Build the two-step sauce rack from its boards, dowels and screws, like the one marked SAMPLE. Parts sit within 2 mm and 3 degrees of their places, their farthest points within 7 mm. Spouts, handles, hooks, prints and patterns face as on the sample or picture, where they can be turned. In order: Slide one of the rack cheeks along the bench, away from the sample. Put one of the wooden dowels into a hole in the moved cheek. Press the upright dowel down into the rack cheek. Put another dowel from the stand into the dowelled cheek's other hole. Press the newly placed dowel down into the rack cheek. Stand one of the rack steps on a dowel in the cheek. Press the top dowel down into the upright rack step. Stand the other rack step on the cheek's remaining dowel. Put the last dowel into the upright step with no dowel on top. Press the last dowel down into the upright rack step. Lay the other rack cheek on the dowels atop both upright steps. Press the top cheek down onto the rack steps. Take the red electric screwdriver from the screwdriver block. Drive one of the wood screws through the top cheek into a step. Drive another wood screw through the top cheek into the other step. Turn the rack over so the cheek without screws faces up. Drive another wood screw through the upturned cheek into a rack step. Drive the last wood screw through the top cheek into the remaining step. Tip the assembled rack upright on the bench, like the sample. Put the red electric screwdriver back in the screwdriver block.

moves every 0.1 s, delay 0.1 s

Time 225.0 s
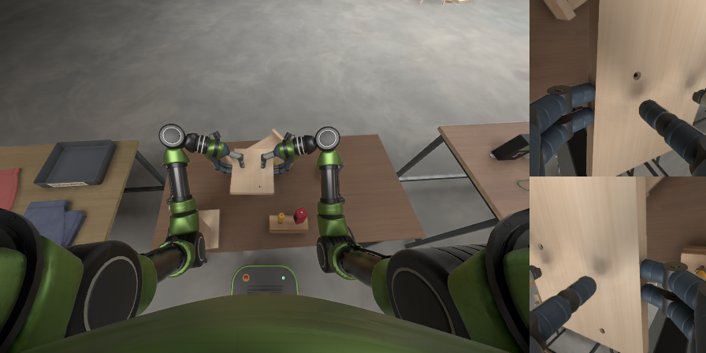C560 R509655348450587499587550499036t500473645i512526647m488526647e557652270 L475654348548588499588452501036t500527645i512474647m488474647e444651272 E500560

B496509502
B496509502
B495509501
B495509501
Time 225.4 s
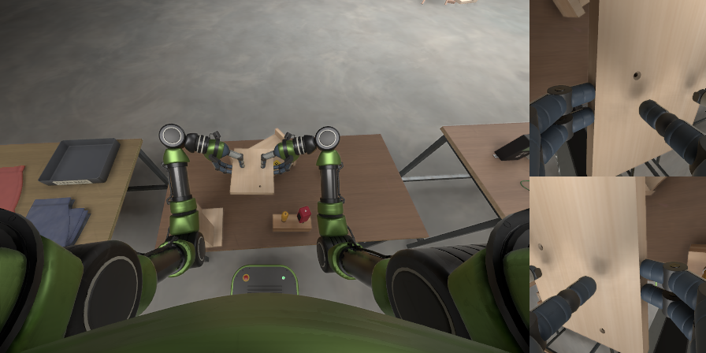C560 R509655348450587499587550499036t500473645i512526647m488526647e558652270 L475654348548588499588452501036t500527645i512474647m488474647e445651272 E500560

B496509501
Ri500487496 B496509502
B496508502
Ri500487497 Lm500515496 B497506501
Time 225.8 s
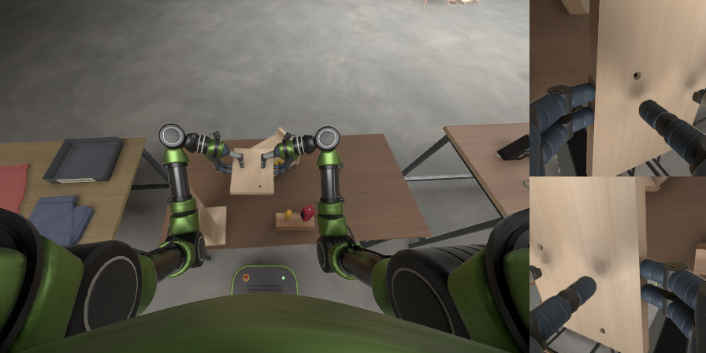C560 R509655348450587499587550499036t500473645i512526646m488526647e557652270 L475654348548588499588452501036t500527645i512474647m488474647e444651272 E500560

B498505501
B498504501
Li500515495 B498503501
Ri500487497
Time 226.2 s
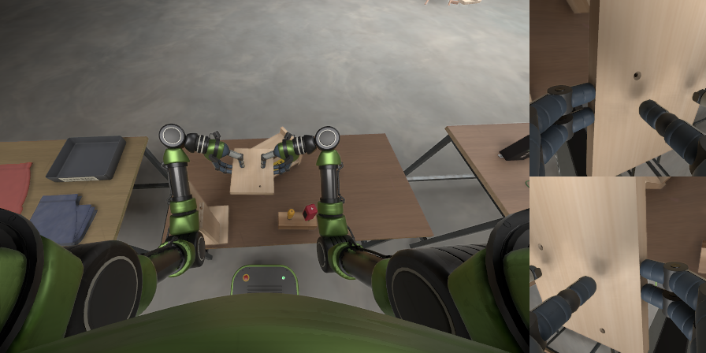C560 R509655348450587499587550499036t500473645i512526646m488526647e557652270 L475654348548588499588452501036t500527645i512474646m488474646e445651272 E500560

hold
Rm500485496 Li500514496 B499502500
B498504500
Li500514497m500514497 B498505501
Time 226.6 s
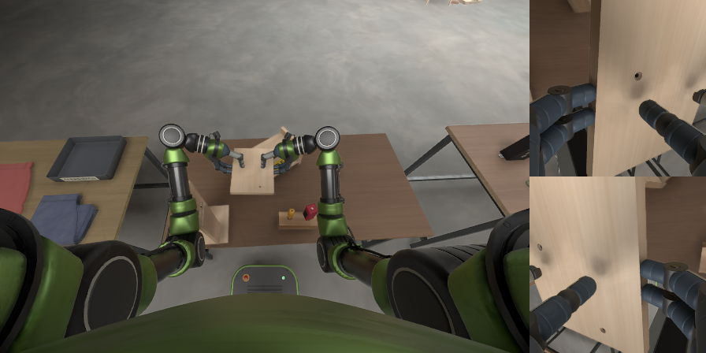C560 R508655348450587499587550499036t500473645i512526646m488526647e557652270 L475654348548588499588452501036t500527645i512475646m488474646e444651272 E500560

B497506501
B496507501
Li500514497 B496508501
Lm500514497 B496509502
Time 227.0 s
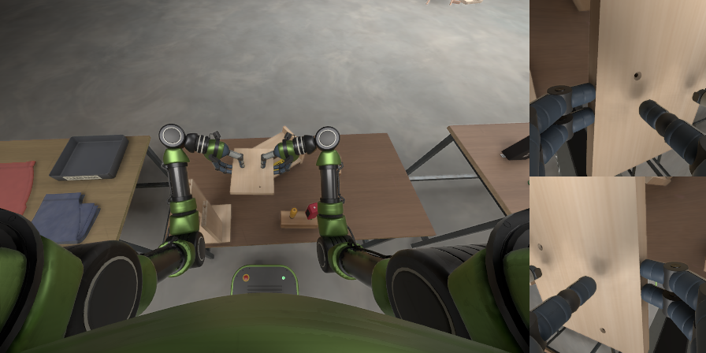C560 R508655348450587499587550499036t500473645i512526646m488526647e557652270 L475654348548588499588452501036t500527645i512474646m488474646e445651272 E500560

B495509502
B495509502
B496509501
B496509501
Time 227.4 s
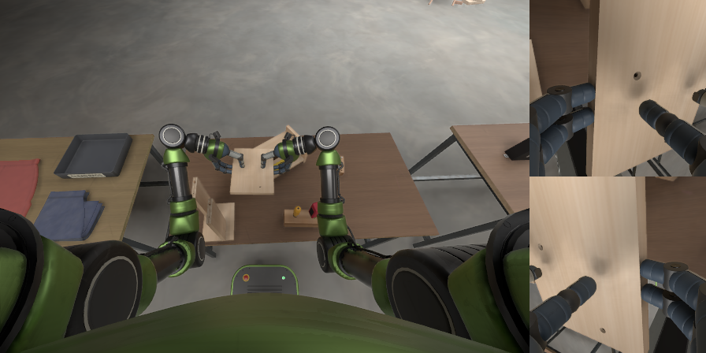C560 R508655348450587499587550499036t500473645i512526646m488526647e557652270 L475654348548588499588452501036t500527645i512474646m488474647e445651272 E500560

B496508501
Ri500487498 B496508502
B497507502
B497505501
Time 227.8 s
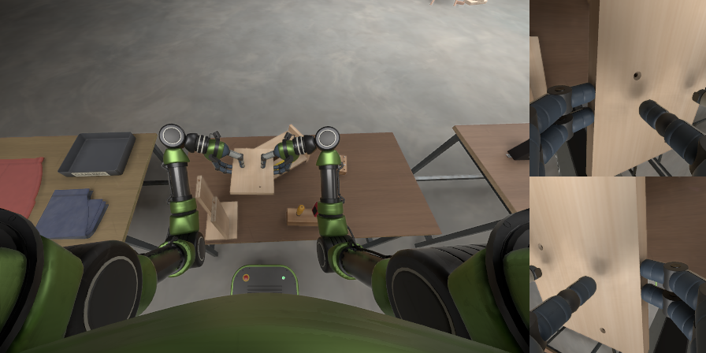C560 R508655348450587499587550499036t500473645i512526647m488526647e557652270 L475654348548588499588452501036t500527645i512474646m488474647e444651272 E500560

Ri500487497 B498503500
B499502500
hold
B499501500
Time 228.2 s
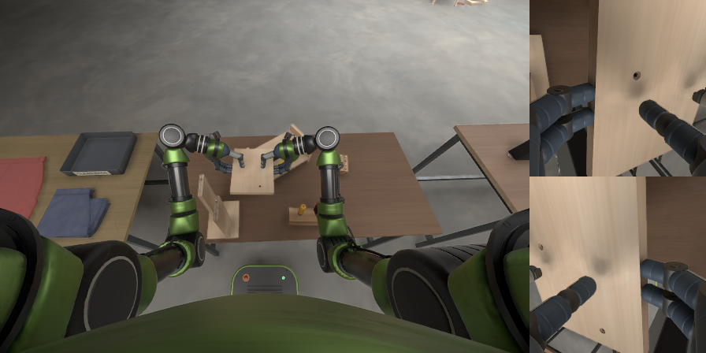C560 R508655348450587499587550499036t500473645i512526647m488526647e557652270 L475654349548588499588452501036t500527645i512474646m488474647e444651272 E500560

B499502501
B498504501
Li500515497 B498505501
B497507501
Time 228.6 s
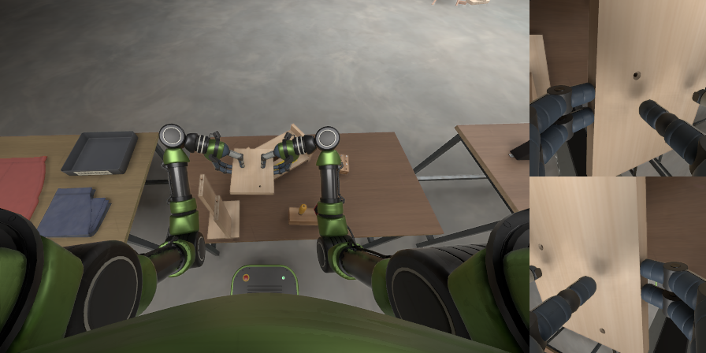C560 R508655348450587499587550499036t500473645i512526647m488526647e557652270 L475654348548588499588452501036t500527645i512474647m488474647e444651271 E500560

B496508501
B495508501
Ri500487496 B496508502
B496509502
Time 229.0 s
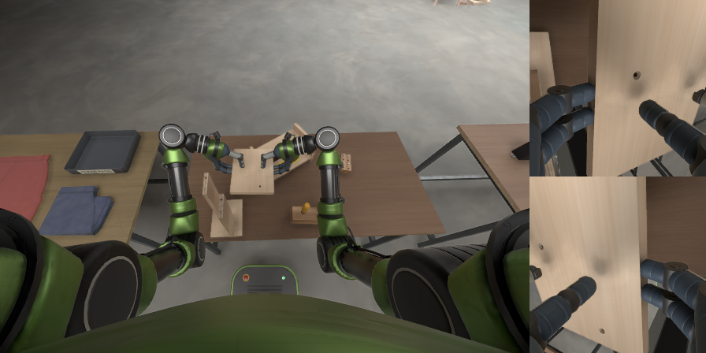C560 R509655348450587499587550499036t500473645i512526647m488526647e557652270 L476654348548588499588452501036t500527645i512474647m488474647e445651272 E500560

B495510502
Li500515496m500515496 B495509501
Ri500487497 B496509501
B496508501
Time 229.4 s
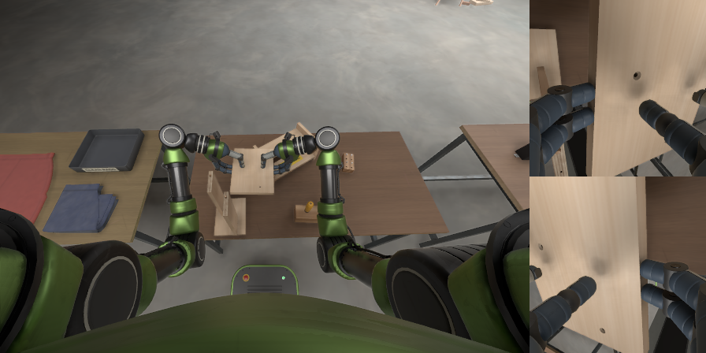C560 R509655348450587499587550499036t500473645i512526646m488526647e558652270 L475654348548588499588452501036t500527645i512474647m488474647e445651272 E500560

B496507502
B497506502
B498505501
B498504500
